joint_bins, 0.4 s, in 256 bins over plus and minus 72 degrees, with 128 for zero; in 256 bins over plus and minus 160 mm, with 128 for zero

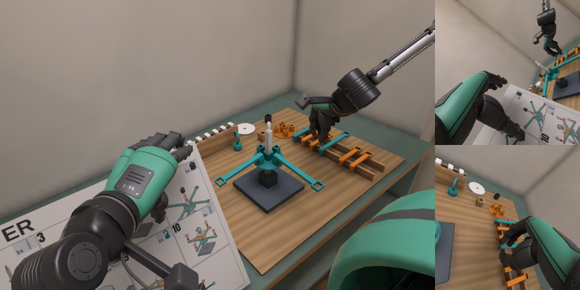R joints 131 45 -133 130 58 -81 119, 457 -193 131, 7 -7 -100, 84 -53 9, 17, tips 14 31 124, 24 63 126, 6 63 125, -10 40 66, -21 39 60. L joints -5 40 37 134 102 -67 -46, 405 251 266, 54 -40 -74, -34 70 -62, 96, tips 15 12 123, 21 -106 124, 4 -106 125, -13 -107 122, -28 -104 102. Torso joints 253. Base. Camera 75 360 565, 70 -43 -57, -57 -82 -9

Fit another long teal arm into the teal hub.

118 179 129 122 110 172 50 46 128 128 128 128 128 128 128 128 128 128 128 128 128 128 128 129 129 129 128 129 128 129 255 128 128 128 128 128 128 128 128 128 128 128 128 128 128 128 125 128 128 128
